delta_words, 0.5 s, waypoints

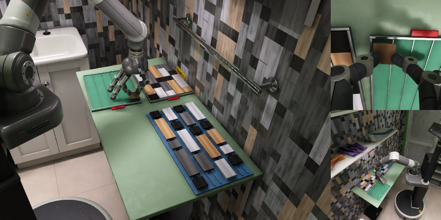R -119 758 1107, -8 100 -3, -94 -9 -34, 17, tips 0 -21 176, 30 100 174, 0 19 178, -30 100 174. Base. Camera 818, 2 62 79, 100 -3 0

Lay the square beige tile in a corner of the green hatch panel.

R right 2 down 17 near 1 close 15t500511496i500500500m500483494r500500500 B500500500
